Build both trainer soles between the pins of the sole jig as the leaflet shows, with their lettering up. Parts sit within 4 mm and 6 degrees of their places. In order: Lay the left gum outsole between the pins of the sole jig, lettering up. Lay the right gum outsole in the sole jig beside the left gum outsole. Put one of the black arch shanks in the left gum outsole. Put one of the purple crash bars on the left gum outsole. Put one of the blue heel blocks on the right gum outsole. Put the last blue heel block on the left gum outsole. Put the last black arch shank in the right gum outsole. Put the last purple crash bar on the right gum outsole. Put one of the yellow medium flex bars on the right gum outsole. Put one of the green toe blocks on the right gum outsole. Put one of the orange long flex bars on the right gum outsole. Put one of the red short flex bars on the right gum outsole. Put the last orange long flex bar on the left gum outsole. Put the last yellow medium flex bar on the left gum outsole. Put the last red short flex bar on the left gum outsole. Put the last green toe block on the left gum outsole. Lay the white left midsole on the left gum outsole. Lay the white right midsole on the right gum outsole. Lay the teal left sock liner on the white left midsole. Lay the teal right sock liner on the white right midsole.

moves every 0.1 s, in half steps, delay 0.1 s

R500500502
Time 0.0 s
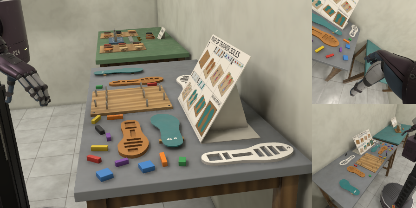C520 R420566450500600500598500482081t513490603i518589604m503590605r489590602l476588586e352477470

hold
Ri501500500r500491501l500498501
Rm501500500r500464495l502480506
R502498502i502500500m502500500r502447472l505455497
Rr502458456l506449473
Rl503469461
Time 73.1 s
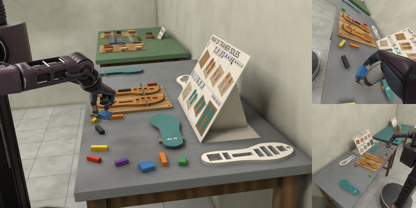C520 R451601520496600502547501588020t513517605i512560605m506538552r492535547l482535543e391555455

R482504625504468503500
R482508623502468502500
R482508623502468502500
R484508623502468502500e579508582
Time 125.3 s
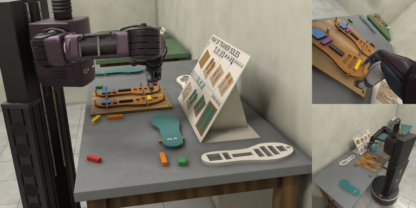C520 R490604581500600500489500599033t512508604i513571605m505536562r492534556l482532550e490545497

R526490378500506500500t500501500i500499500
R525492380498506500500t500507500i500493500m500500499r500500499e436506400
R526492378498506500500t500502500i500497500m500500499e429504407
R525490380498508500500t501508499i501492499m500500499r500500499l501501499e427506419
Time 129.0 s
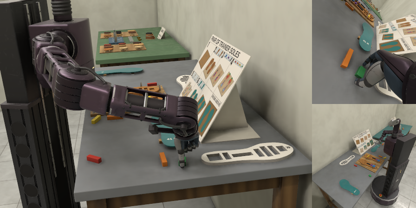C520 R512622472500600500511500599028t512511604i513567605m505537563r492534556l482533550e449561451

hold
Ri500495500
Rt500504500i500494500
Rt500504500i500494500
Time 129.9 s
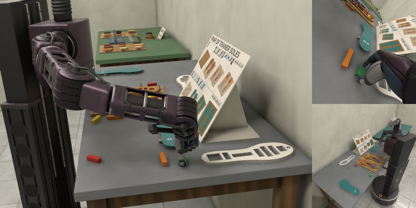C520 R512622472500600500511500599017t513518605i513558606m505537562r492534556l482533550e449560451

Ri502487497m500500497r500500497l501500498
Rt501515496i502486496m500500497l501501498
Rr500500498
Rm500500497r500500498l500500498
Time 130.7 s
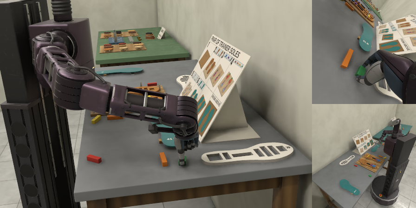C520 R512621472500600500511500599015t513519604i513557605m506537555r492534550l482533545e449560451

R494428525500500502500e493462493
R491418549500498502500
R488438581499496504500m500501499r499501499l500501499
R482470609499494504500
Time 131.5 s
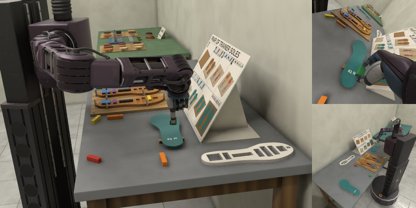C520 R507603504495600499505501600016t513519604i513557605m506538553r491535547l482535543e452551451

R482490623501492504500
R482492623501494504500
R480496622501494504500e562492549
R480498622501492506500e566488560
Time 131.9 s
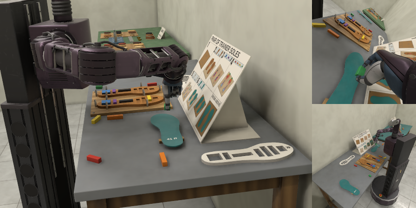C520 R504601530492600499500501600016t513519604i513557605m506538553r491535547l482535543e463549459

R480504622501492506500e565492566
R480508622501494504500e564496576
R480510622501494504500e561498584
R480508622499494504500
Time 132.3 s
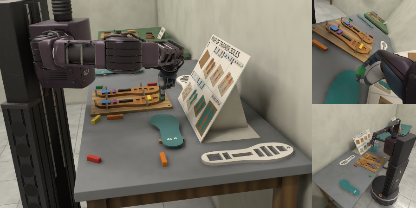C520 R500603556488599499494500600016t513519604i513557605m506538553r491535547l482535543e477547473

R482508623499494504500
R480510622501492504500
R480512620501494504500e535510606
R482514611502494502500e525510603
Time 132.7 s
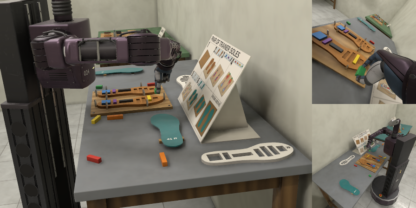C520 R496605582484599498489501599016t513519604i513557605m506538553r491535547l482535543e489548495

R487526579500496502500e515514579
R493534546
R497524518
hold
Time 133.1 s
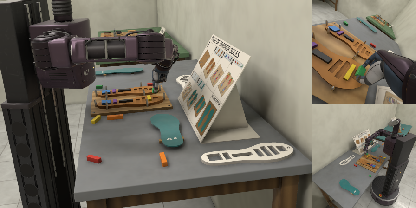C520 R493610597482598497487501599016t513519604i513557605m506538553r491535547l482535543e493551512

hold
hold
hold
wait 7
R500510502490496499500
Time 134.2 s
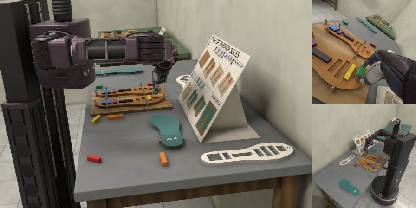C520 R493611597483598497487500599016t513519604i513557605m506538553r491535547l482535543e493552512

R501520504482494497500
R499522504
R498518502496500499500
R498514500
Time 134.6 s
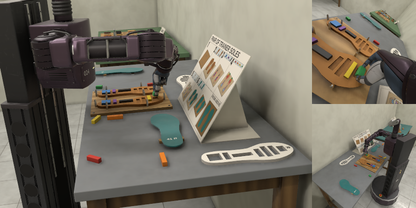C520 R494614597484598489484508598016t513519604i513557605m506538553r491535547l482535543e493552517

R500510500e497548492
R501506504e497552493
R504504503501500496500e497536495
R496504499511500481500e496518473
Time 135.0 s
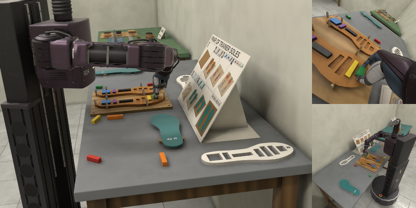C520 R494616597484598489485508598016t513519604i513557605m506538553r491535547l482535543e493559516

R489506494523500469500t501511498i501490498r500501499
R491502495518500476500t500504499i500497499r500501500
R494500497t500499500i500501500r500499500
Rt500497500i501503500r500499500
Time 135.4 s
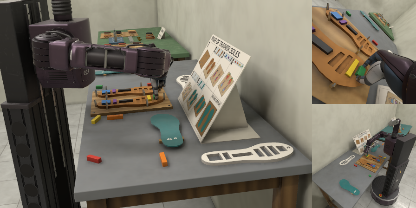C520 R493617597499600500485500599016t513519605i513557605m506538553r491536547l482535543e492561510

R498500502500500500500t500495500i500506500r500500501
Rt500492500i500510500m500499504r500500502l500499501
Rt500495500m500498506r500499505l500498505
Rt500498500m500499506r500499503l500499503
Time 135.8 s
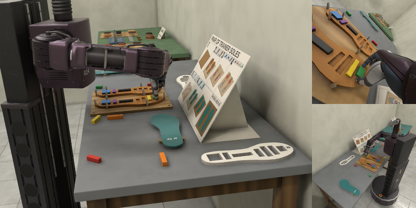C520 R493617597500600500485500599024t513514605i513563605m506537554r491535548l482535543e492561509

Ri500501500m500500505
Rt500501500i500499500m500501504r500500502l501499502
Rl501499503
hold
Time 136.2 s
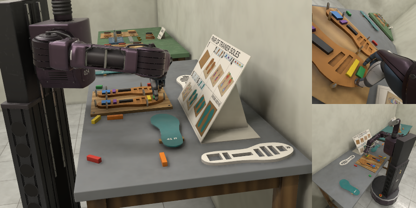C520 R493617597500600500485500599028t513511605i513568605m506536561r492534552l482533546e492561509

Rr500500502
R500498502l500500501
R500492502r500500502l500500501
R500482500t500494500i500506500
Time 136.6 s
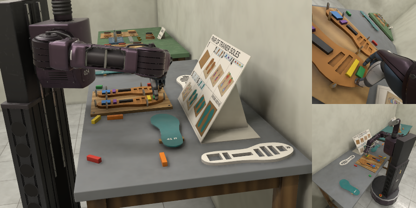C520 R493617597500600500485500599028t513512605i513567605m506537562r492534555l482533549e492561509

R499462496t500485500i500515500
R498448484
R502452448500500498500
R505464410501500496500i500502500e480472412
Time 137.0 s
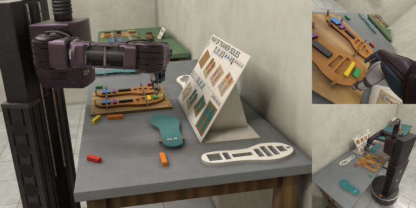C520 R493608594500600500485500599048t512499605i513581605m506537562r492534556l482533550e492557507

R506478388501500494500e467482392
R505486382
R505490382501500496500
R505492380501500496500e436496396
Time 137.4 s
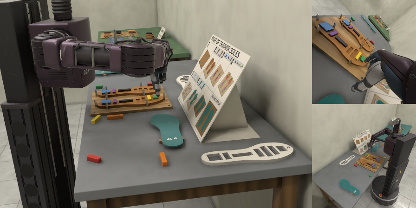C520 R495603570504600501486500599050t513497605i513582605m506537562r492534556l482533550e485553486

R505492380499500496500
R505492382499500496500
R507494382499498496500
R507498382499498496500
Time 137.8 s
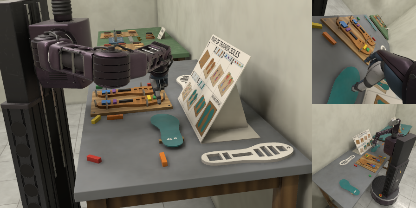C520 R496602544508600502486499599050t513497605i513582605m506537562r492534556l482533550e470553465

R507502380501500496500e416502439
R507508380501500496500
R505510382499500496500
R505510382499500496500
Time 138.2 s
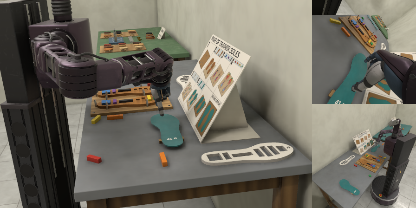C520 R498602518511599503485499599050t513497605i513582605m506537562r492534556l482533550e452554452

R507510382499500496500
R507510384499500496500
R507510384499500496500e456494485
R506512392499500496500
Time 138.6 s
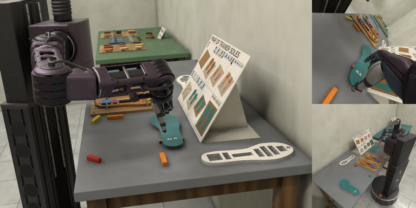C520 R499604492515599503485499599050t513497605i513582605m506537562r492534556l482533550e439556446

R504516416499500496500
R504518446
R504512474
R501504494
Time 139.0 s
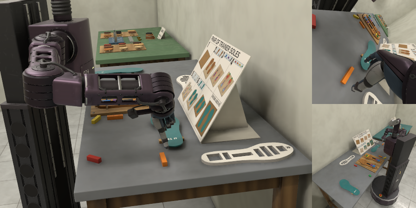C520 R500608476517599503485500599050t513497605i513582605m506537562r492534556l482533550e434556445

hold
hold
R500498502
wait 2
R501498504
hold
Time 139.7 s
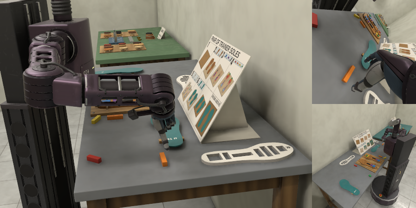C520 R500608475517599502485500599050t513497605i513582605m506537562r492534556l482533550e434556445

hold
hold
R496514501
R492530503t500501500i500499500
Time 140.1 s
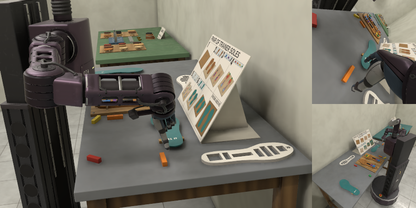C520 R500608476517599502485500599050t513497605i513582605m506537562r492534556l482533550e435556445

R492546503500502498500t500501500
R493554503t500500499
R496548501500500500500t500499500i500501500
R498536502
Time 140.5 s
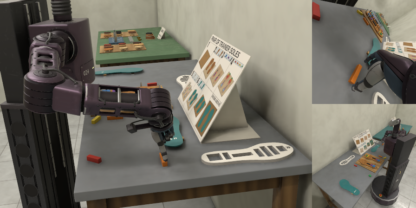C520 R499618476517598503486500599049t513498604i513581606m506537562r492534556l482533550e434559445

R498518502
hold
R500500502
Rt500505500i500495500
hold
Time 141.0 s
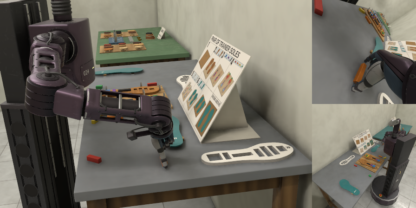C520 R499622476517598503486500599050t513497605i513582605m506537562r492534556l482533550e434561445

Rt500504500
Rt500504500i500496500
Rt500504500i500496500
Rt500504500i500496500
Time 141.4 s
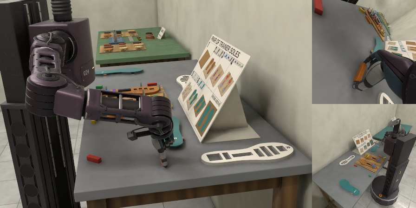C520 R499622476517598503486500599041t513503605i513575606m506537562r492534556l482533550e434561445

Rt500503500i500496500
Rt500501500i500498500
Rt500507500i500493500m500500499r500500498l500500499
Rt501512500i501488500m500500497l501500498
Rt501513500i501487500r500500497
Rt501514499i501486499m500500497l501501498
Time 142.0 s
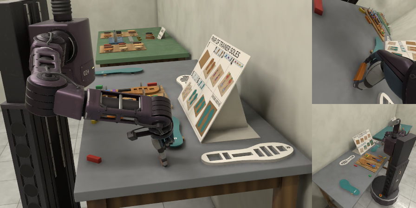C520 R499622476517598503486500599037t513505605i513572606m506537561r492534554l482533549e434561445

Rm500500497r500500498l501500498
Rt500514499r500500498l500500498
Rm500500497r500500498l500500498
R500494502
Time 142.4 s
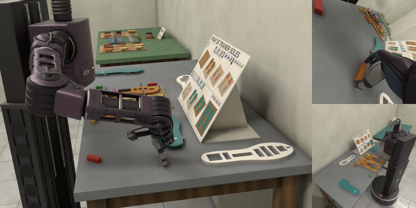C520 R499622476517598503486500599037t513505605i513572606m506537557r492534551l482533546e434561445

R500470502m500500498r500500498l500501498
R500442502m500500498r500500498
R498420502
R498416502e491466495
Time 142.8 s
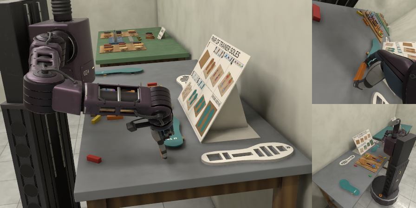C520 R499614476517598503486500599037t513505605i513572606m506537554r492534549l482534544e433559445

R500444502m500501499r500501499l500501499e496476497
hold
R500498502
hold
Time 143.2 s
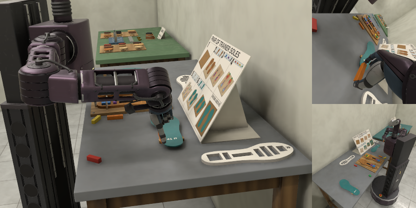C520 R499604476517598502486500599037t513505605i513572606m506538553r492535548l482535543e432555444

Rr500501499
hold
hold
hold
R500500502
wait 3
B495503500
B486509500
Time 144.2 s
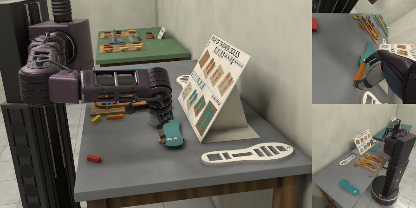C520 R499604476517598503486500599037t513505605i513572606m506538553r492536547l482535543e432555444

B476516500
R493494509 B468521500
B460527500
B454530500
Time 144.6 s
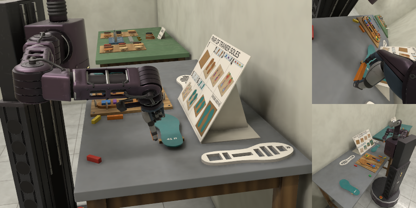C520 R491605484517598503486500599037t513505605i513572606m506538553r492536547l482535543e425555452

B449533500
B446535501
B446536501
B447536500
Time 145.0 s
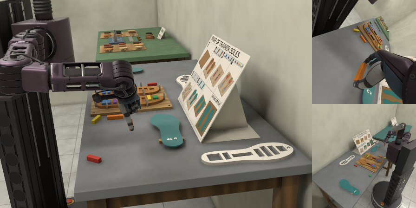C520 R473604502517598503486500599037t513505605i513572606m506538553r492536547l482535543e407555471

B449534500
B452531500
B459527500
B466523500
